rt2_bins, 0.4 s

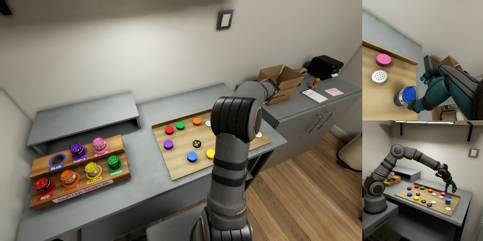R 440 -380 963, 0 0 -100, 82 -57 0, 55, tips 13 6 105, 17 73 105, 3 73 105. Base. Camera 15 127 1485, 65 -27 -71, -38 -93 0

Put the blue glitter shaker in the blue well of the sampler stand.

0 128 128 101 128 128 128 81 128 128 128 128 128 128 128 128 128 128 128 128
